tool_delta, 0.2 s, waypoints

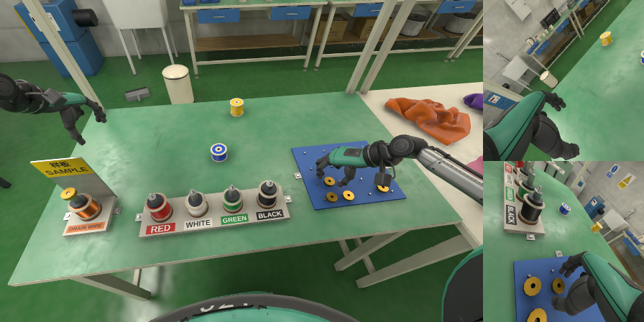R 278 535 365, -1 100 -1, -81 0 59, 45, tips 15 17 125, 23 76 126, 6 76 125, -10 41 66, -22 39 60. L -416 400 438, 0 100 1, -16 1 -99, 74, tips 15 -2 125, 23 -91 125, 7 -91 125, -10 -40 66, -22 -39 59. Base. Head -8 49. Camera 569, 0 78 63, 100 -1 0

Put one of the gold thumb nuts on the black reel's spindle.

R500500510500500500499t500500500m500499500r500500500l500500500 L500500500500500500499t500499500i500500500m500500500r500500500l500500500 B500500500 E499500
